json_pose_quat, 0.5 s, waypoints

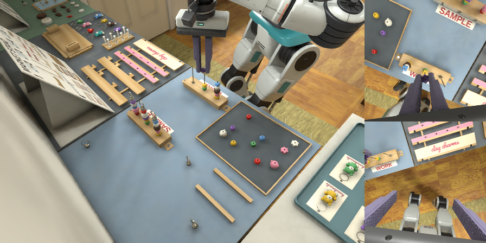R 367 68 262, 0 0 -100, 0 -100 0, 128. L 447 296 117, 0 0 -100, 84 -54 0, 16. Base. Camera 649 843 565, -13 -63 -77, -95 30 -8
{"right": {"position": [0.367, 0.068, 0.262], "rotation": [0.000, -1.000, 0.000, -0.001], "gripper": 0.128}, "left": {"position": [0.447, 0.296, 0.117], "rotation": [0.001, 0.879, 0.478, -0.002], "gripper": 0.016}, "base": [0.000, 0.000, 0.000]}

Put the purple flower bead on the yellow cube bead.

{"left": {"position": [0.442, 0.293, 0.102], "rotation": [0.003, 0.879, 0.477, -0.007], "gripper": 0.011}}
